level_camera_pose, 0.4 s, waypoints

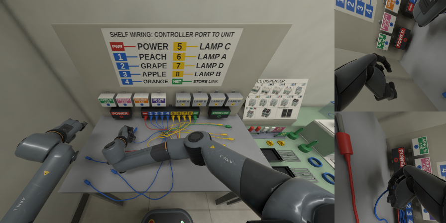R -207 582 389, 45 75 49, -56 -19 80, 0, tips 16 39 107, 24 48 108, 6 45 63, -14 43 57. L -449 460 316, -52 81 27, -23 18 -96, 16, tips 18 -24 108, 26 -69 109, 6 -44 75, -13 -41 67. Base. Camera 622, 0 70 71, 100 0 0
R448645347545575549444481580000t500500500i500500500m500500500r500500500 L388615329448581527477518404016t500500500i500500500m500500500r500500500 B500500500

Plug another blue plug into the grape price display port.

R448653347544576547444483581000t506519488i499483485
